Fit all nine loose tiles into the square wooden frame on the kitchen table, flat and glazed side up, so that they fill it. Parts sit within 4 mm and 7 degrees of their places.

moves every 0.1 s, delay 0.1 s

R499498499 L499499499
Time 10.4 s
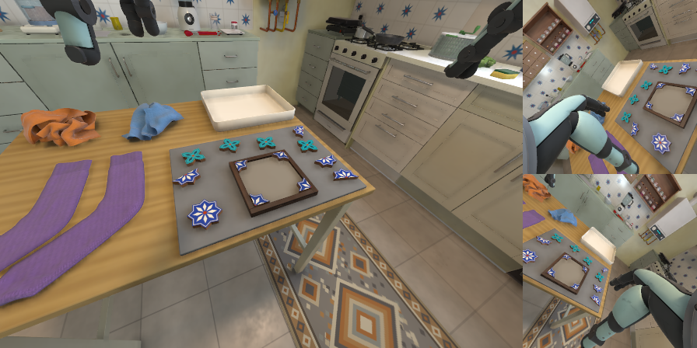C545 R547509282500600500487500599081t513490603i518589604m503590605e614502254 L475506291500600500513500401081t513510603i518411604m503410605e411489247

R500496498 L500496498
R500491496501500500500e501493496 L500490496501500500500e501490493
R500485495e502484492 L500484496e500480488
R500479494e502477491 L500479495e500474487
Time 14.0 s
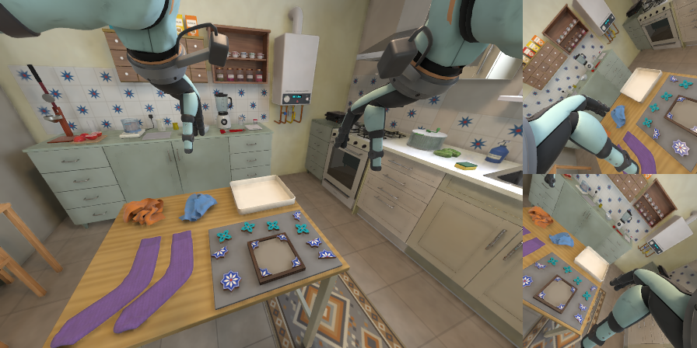C528 R541527321500600500486500599081t513490603i518589604m503590605e609513276 L470525329500600500514500401081t513510603i518411604m503410605e412498265

B519478568
B519478570
B519478568
B518479563
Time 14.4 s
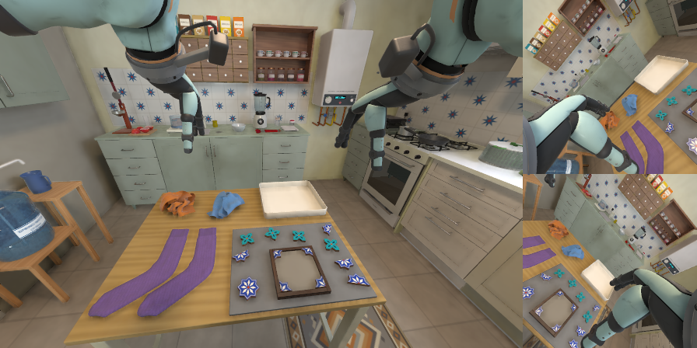C529 R541527320500600500486500599081t513490603i518589604m503590605e609513275 L470525328500600500514500401081t513510603i518411604m503410605e412498265

B515482554
B512486543
B509489532
R504497492 B504493517
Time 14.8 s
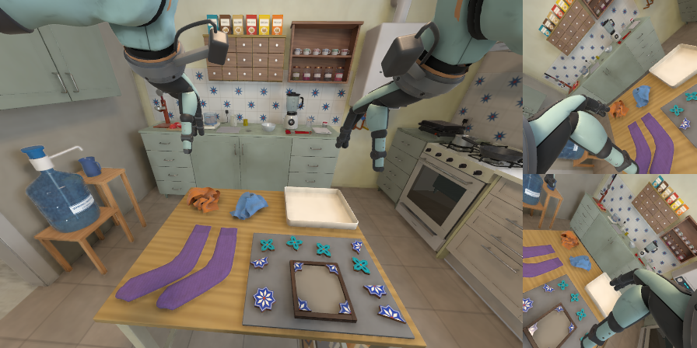C529 R542527319501600499486501599081t513490603i518589604m503590605e613513271 L470525327500600499514499401081t513510603i518411604m503410605e415497260

hold
hold
L504498496500500500500
hold
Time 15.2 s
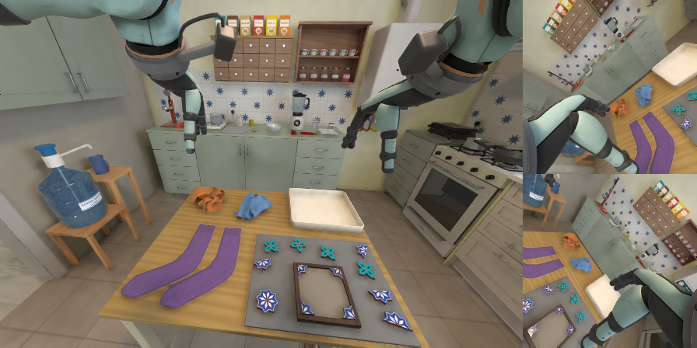C529 R543527318500600500486500599081t513490603i518589604m503590605e613514272 L472524326499600500514501401081t513510603i518411604m503410605e415497263

hold
hold
hold
hold
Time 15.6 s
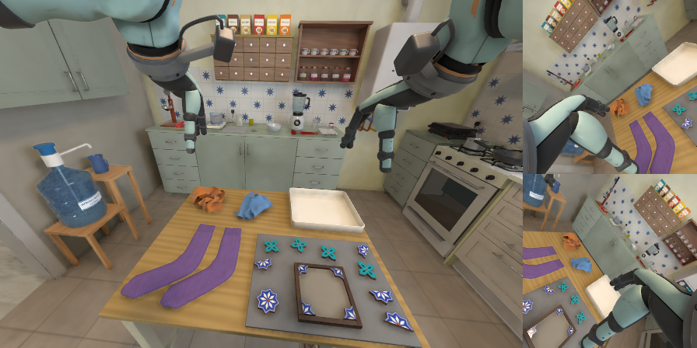C529 R543527318500600500486500599081t513490603i518589604m503590605e614513271 L472525326500600500514500401081t513510603i518411604m503410605e416497261

hold
hold
R500501501 L500500500
R499506504500500498500
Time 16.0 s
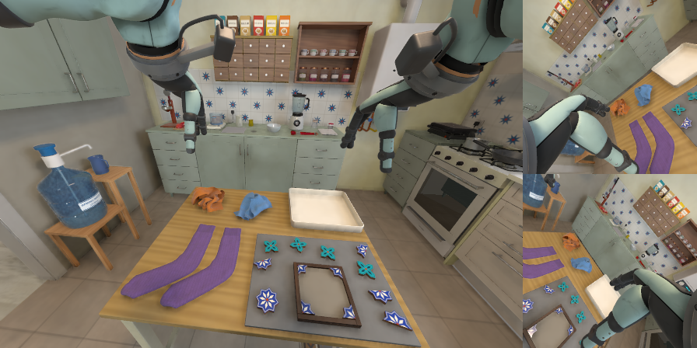C529 R543527319500600500486500599081t513490603i518589604m503590605e614514272 L472524326500600500514500401081t513510603i518411604m503410605e416497262

R498514510500500496500
R495523517501500494500e483506528
R492533522501499491500e479512536
R489544526501498490500e475518541
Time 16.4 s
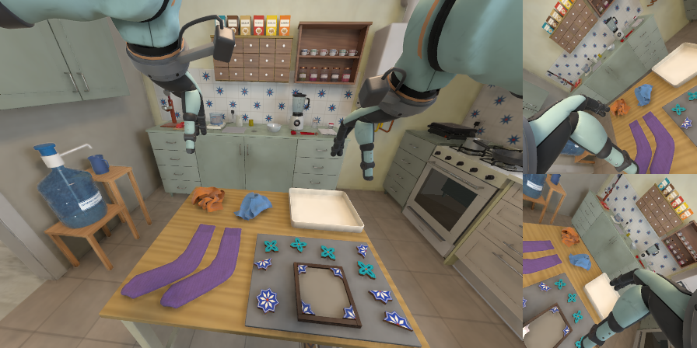C529 R540537326510600500486501599081t513490603i518589604m503590605e610516280 L472524326500600500514500401081t513510603i518411604m503410605e416497262

R485554527501496490500e474527544
R481563525501495491500e473538546
R479571521501494492500e471551546
R476577513501493495500e471564541
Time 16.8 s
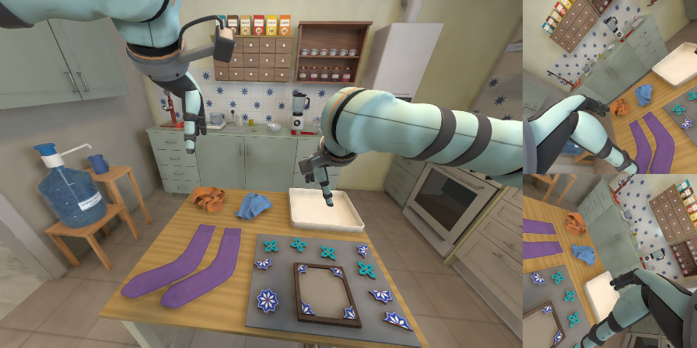C529 R532565338525597502479503598081t513490603i518589604m503590605e601532296 L472525326500600500514500401081t513510603i518411604m503410605e416497262

R474581504501493499500e472576533
R473579496501494502500e475581522
R473575488500495506500e476584509
R475569480500497508500e478586497
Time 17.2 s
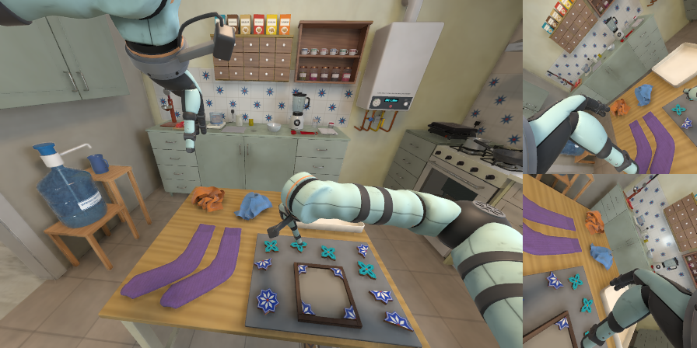C529 R520600337522597504470503595081t513490603i518589604m503590605e593566305 L472524326500600500514500401081t513510603i518411604m503410605e416497261

R479560476500500509500e479581487
R482550475499503510500e481573479
R486541476498505510500e482563475
R490532479499505509500e484551474
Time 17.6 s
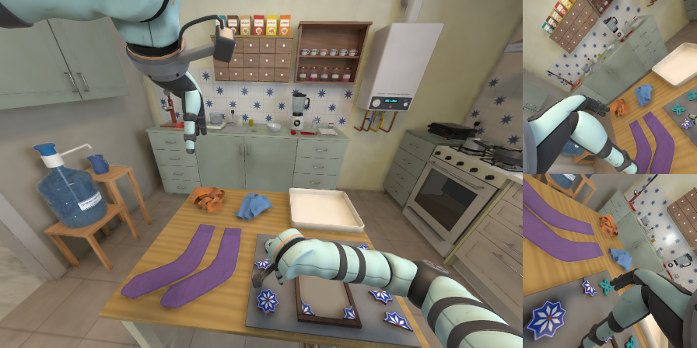C529 R510623327508600501474501596081t513490603i518589604m503590605e587598296 L472524326500600500514500401081t513510603i518411604m503410605e416497262

R494523482499505507500e486538477
R497515486499504505500e488525483
R499509491500503503500e490514490
R500504496e492505498
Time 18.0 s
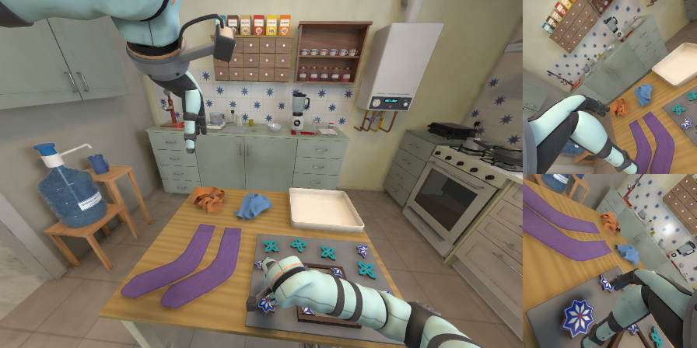C529 R508631322500600500480500598081t513490603i518589604m503590605e585611286 L472524326500600500514500401081t513510603i518411604m503410605e416497262

Re493500503
hold
hold
hold
hold
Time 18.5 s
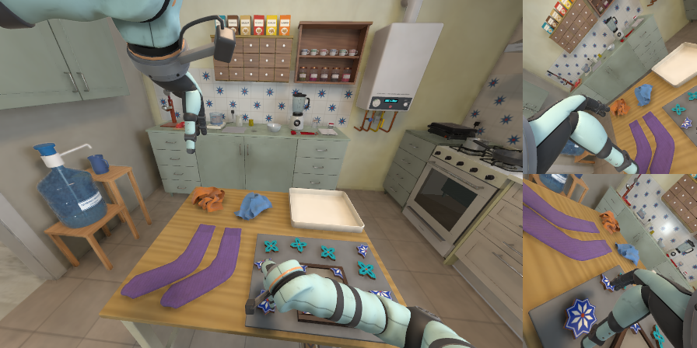C529 R508632321500600500480500598081t513490603i518589604m503590605e585611286 L472524326500600500514500401081t513510603i518411604m503410605e416497262

R502499498
R503498498
hold
hold
R501503499t500501500i500499500m500499500
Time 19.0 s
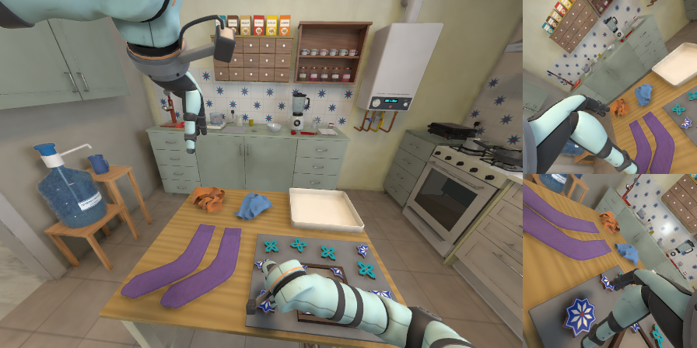C529 R508631321500600500480500598081t513490603i518589604m503590605e585611286 L472524326500600500514500401081t513510603i518411604m503410605e416497262

R501507499t500505501i500495501m500495500
R502512499t500504501i500495501
R502516499t500508501i500493501m500495500
R502518499i500495500m500495500
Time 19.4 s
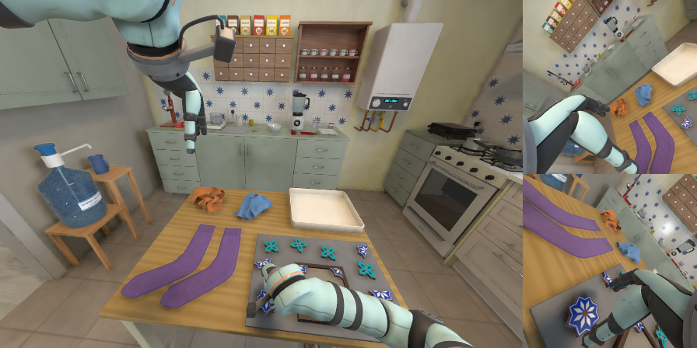C529 R508637321500600500480500598078t513494604i518583605m503585605e586612284 L472524326500600500514500401081t513510603i518411604m503410605e416497262

R502518499m500495500
R501514499t500503500i500498500m500498500
R501510499t500500499m500498500
R501505499t500499500
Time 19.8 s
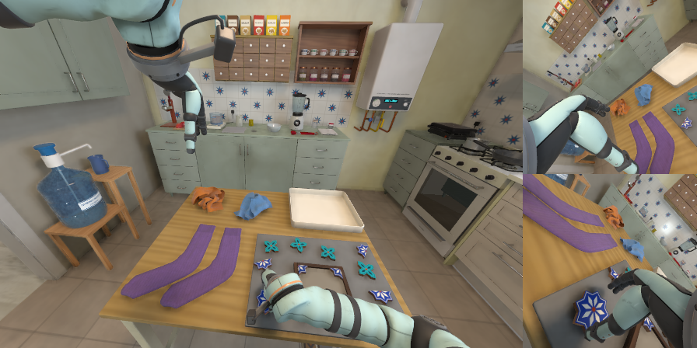C529 R508643321500600500480500598068t513500605i518579605m503581605e587613282 L472524326500600500514500401081t513510603i518411604m503410605e416497262

Rt500499500
Ri500501500
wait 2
R502504499
R502509500t500502500i500498500m500498500
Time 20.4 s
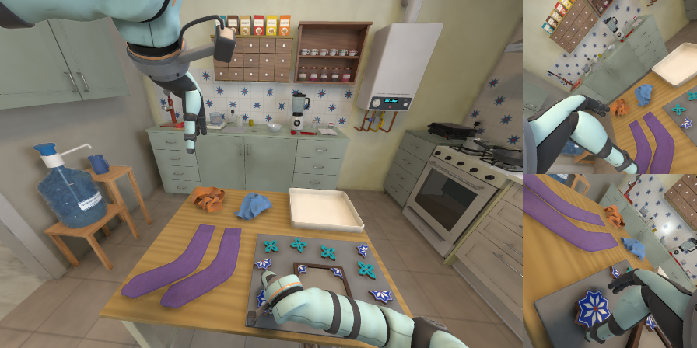C529 R508644322500600500480500598069t513499605i518580606m503580605e587613282 L472524326500600500514500401081t513510603i518411604m503410605e416497262

R501512499t500504500
R501513499t500502500i500499500m500498500
R501509499
R501505499t500506500i500496500m500497500
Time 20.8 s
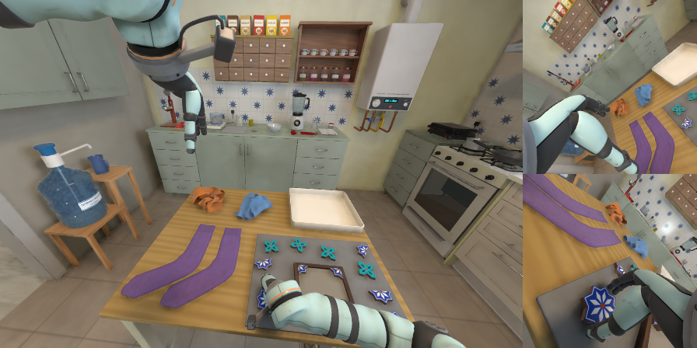C529 R508650322500600500480500598065t513501605i518579605m504578605e587614281 L472524326500600500514500401081t513510603i518411604m503410605e416497262

Rt500502500i500498500m500498500
Rt500503500
Rt500509500i500495500m500496500
Rt500515499i500491500m500494499
Rt500517499i500489500m500493499
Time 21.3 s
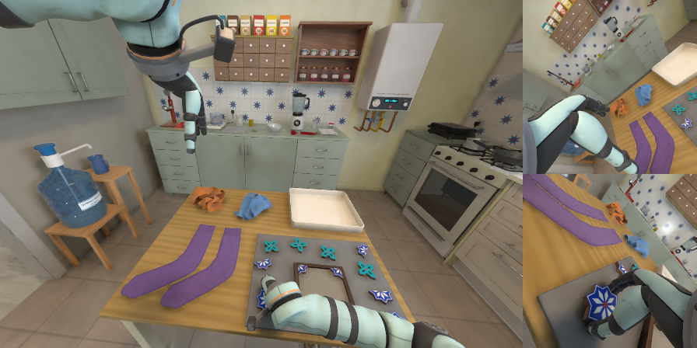C529 R508650322500600500480500598056t513506605i518575605m504576605e587614281 L472524326500600500514500401081t513510603i518411604m503410605e416497262

Rt501517499i500489500m500492500
Ri500489500m500492500
hold
Rt501517498
R501498499
R501494499
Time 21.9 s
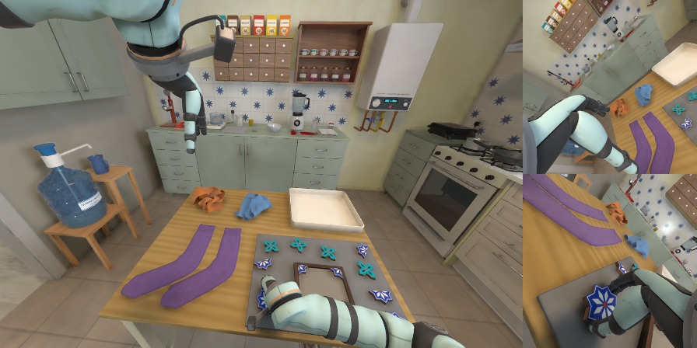C529 R508650322500600500480500598055t513507605i517573606m504575605e587614281 L472524326500600500514500401081t513510603i518411604m503410605e416497262

R502488499
R505482499e497493510
R511478500500499500500
R524480503500498500500
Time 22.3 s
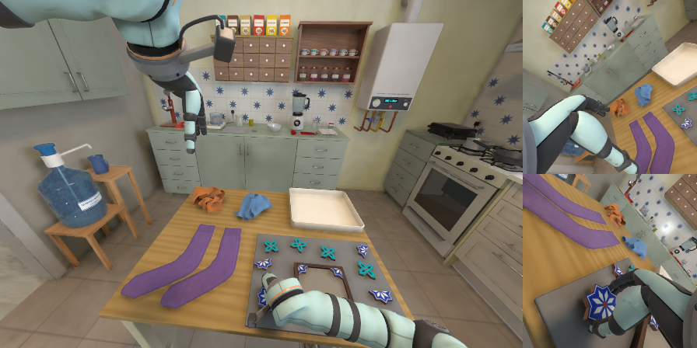C529 R510644322500600500480500598055t513507605i517573606m504575605e590612282 L472524326500600500514500401081t513510603i518411604m503410605e416497262

R536486505500498500500
R543493506500497500500
R546498506500496500500
R546500506500497500500
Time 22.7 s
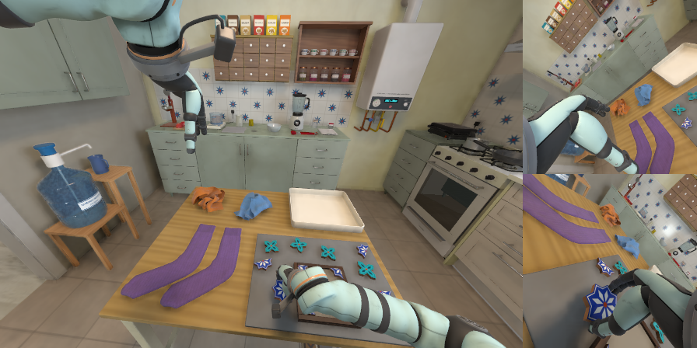C529 R525639324500600500475500597055t513507605i517573606m504575605e607603278 L472524326500600500514500401081t513510603i518411604m503410605e416497262

R546501506500497500500
R545503506500496500500
R543506506500497500500
R535509504500498500500
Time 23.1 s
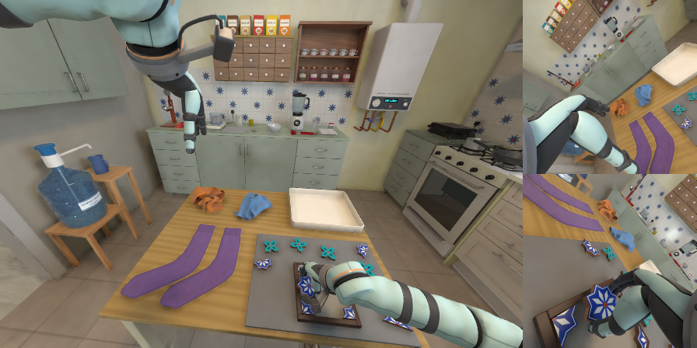C529 R545640327500600500470500595055t513507605i517573606m504575605e622592268 L472524326500600500514500401081t513510603i518411604m503410605e416497262

R524511502
R512510501
R504508500500500500500
R501504499
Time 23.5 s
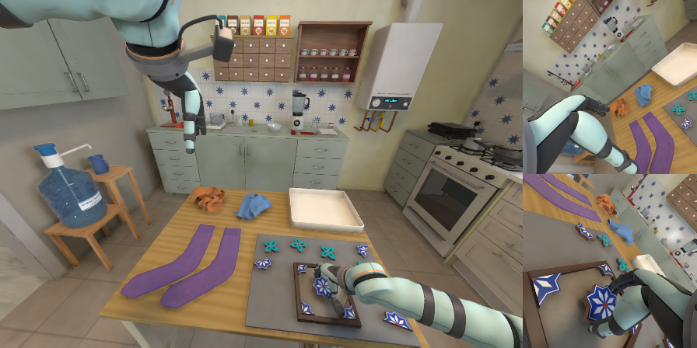C529 R553645329500600500469500595055t513507605i517573606m504575605e624590265 L472524326500600500514500401081t513510603i518411604m503410605e415497262

hold
hold
R501501499501499499500
R501503499
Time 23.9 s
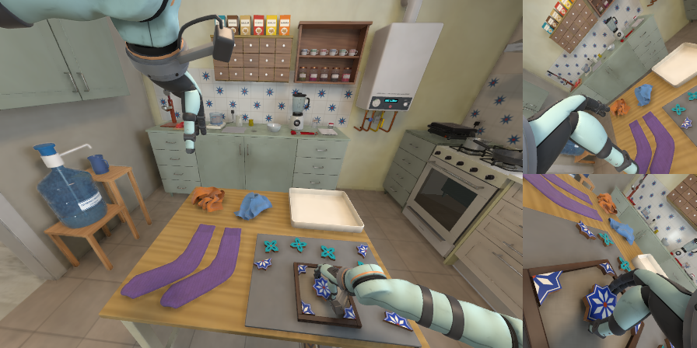C529 R553646329501600501468500595055t513507605i517573606m504575605e624591265 L472524326500600500514500401081t513510603i518411604m503410605e416497262

R501504499
R501503499t501513499i500492500m499494499
R502502499t500504500i500497500m500498500
Rt500499500i500501500m500501500
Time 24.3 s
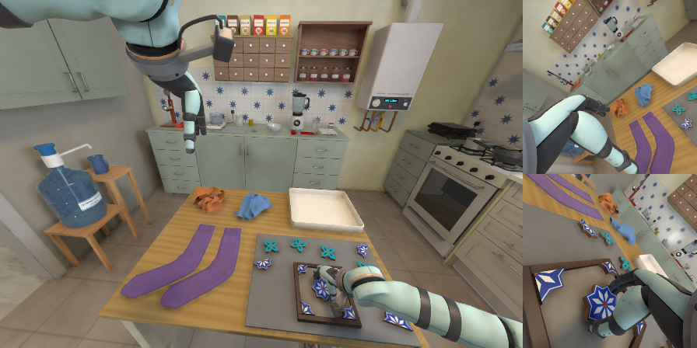C529 R553647329501600501468500595055t513506605i517573606m504575605e624592265 L472524326500600500514500401081t513510603i518411604m503410605e416497262

Rt500499500i500502500m500502500
Rt500499500i500502500m500502500
Rt500498500i500503500m500503500
R501500499t500497500i500503500m500503500
R501499499t500497500
R502495499t500497500i500501500m500501500
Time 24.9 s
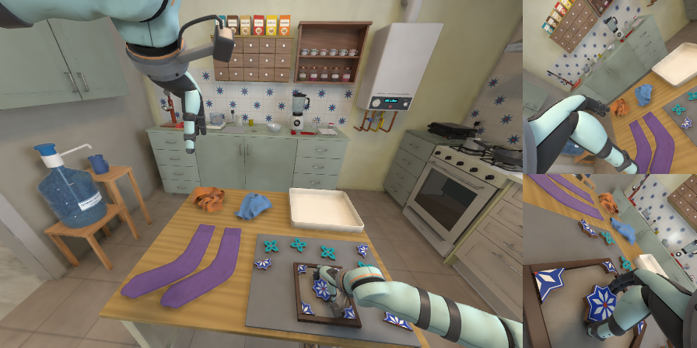C529 R553647329501600501468500595064t513502605i517578606m504579605e624592265 L472524326500600500514500401081t513510603i518411604m503410605e416497262

R503489499t500503500i500498500m500497500
R508484502500503500500t500505500i500496500m500495500
R516481505500506500500
R528485510500510500500t500504500i500496500m500495500
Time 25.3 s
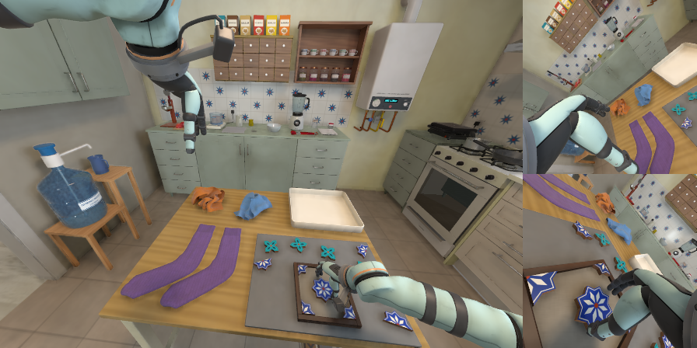C529 R556641330501600501472500596057t513505605i517575606m504575605e626587265 L472524326500600500514500401081t513510603i518411604m503410605e416497262

R539492515500515501500t500504500i500496500m500495500
R544497517500517501500i500496500e504489500
R545499517500517500500i500499500m500499500e502491502
R545500517500517500500t500508500i500496500m500498500
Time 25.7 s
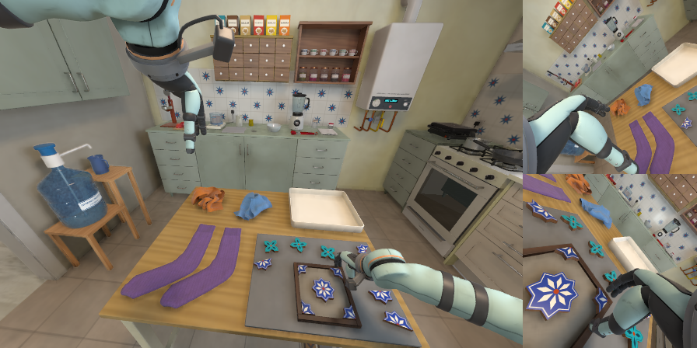C529 R574639338500600500496500600050t513509605i517571606m504571605e630580262 L472524326500600500514500401081t513510603i518411604m503410605e416497262

R544501517500517500500t500501500i500499500m500499500
R544503517500517500500t500506500i500495500m500496500
R542505516501516500500t499496500i501500500m499500500
R533508512501512500500i500501500
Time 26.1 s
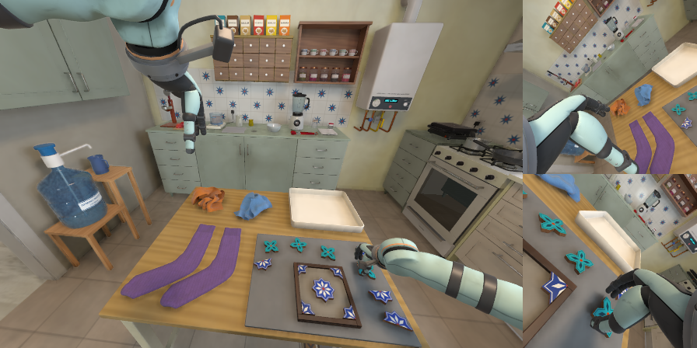C529 R593640346499600500521500598043t513513605i517568606m504568606e631578261 L472524326500600500514500401081t513510603i518411604m503410605e415497262

R522510507500508499500m500501500
R511509503500504499500t500498500
R504507500
hold
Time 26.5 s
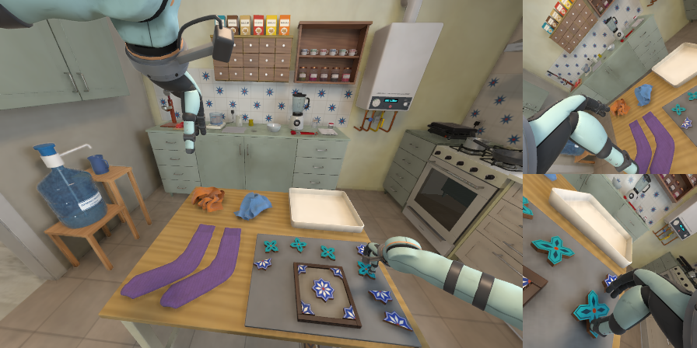C529 R599644348500600500528500596048t513509605i517570606m504570606e630580261 L471524326500600500514500401081t513510603i518411604m503410605e415497262

hold
hold
R501505499
R501510499t500502500i500498500m500499500
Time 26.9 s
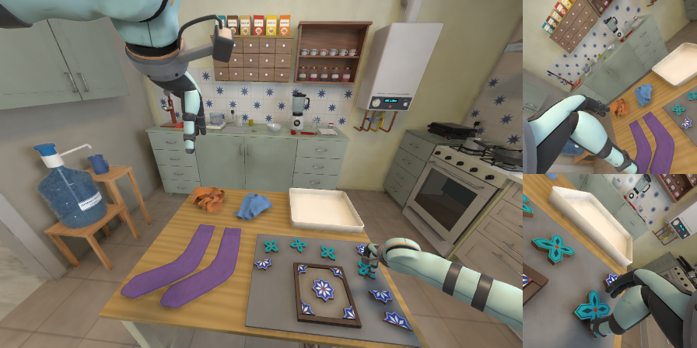C529 R598645348500600500528500596048t513509605i517570606m504570606e629581262 L472524326500600500514500401081t513510603i518411604m503410605e415497262

R501512499t500504500m500498500
R502512499t500502500
R502509499t500502500
R501505498t500507499i500495499m500497499
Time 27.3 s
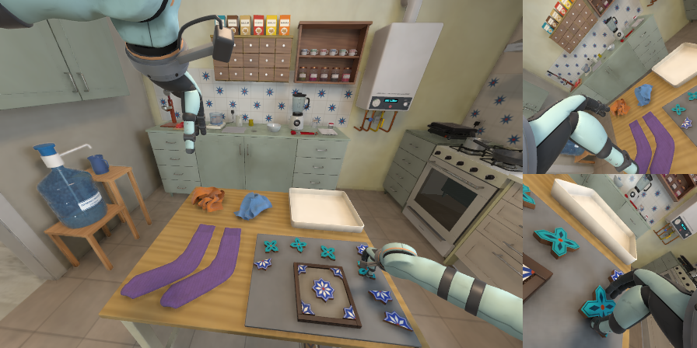C529 R598650348500600500528500596044t513511605i517568606m504568606e628584262 L472524326500600500514500401081t513510603i518411604m503410605e415497262

R501503498t500501500i500499500m500499500
R501501499t500507499i500495499m500497499
Rt501512498i500492499m500495499
Rt501515497i500490499m500494499
Rm500494499
Rt501515497i500490499m500492499
